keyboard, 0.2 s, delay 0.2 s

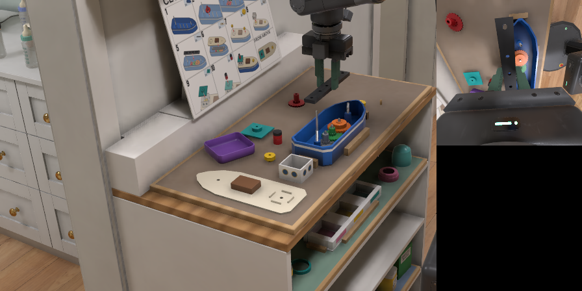R 208 709 1618, 0 100 -1, 83 0 -56, 27. Base. Camera 857, -4 47 88, 100 8 0

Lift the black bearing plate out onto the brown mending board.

> a2 f27 w38 x27
